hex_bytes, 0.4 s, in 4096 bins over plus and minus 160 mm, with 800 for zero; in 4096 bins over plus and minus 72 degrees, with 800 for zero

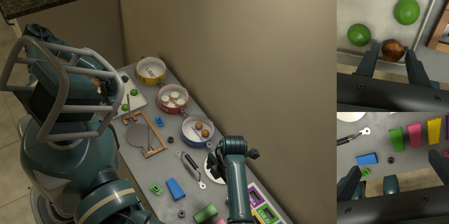R 206 968 461, 1 100 0, 50 0 -87, 110. L -201 1182 905, 0 100 1, 52 0 -85, 43. Base. Camera 1214, 3 80 60, 100 -4 0

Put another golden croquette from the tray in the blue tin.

8008008008008008000007FE8018748008008009BB800800800
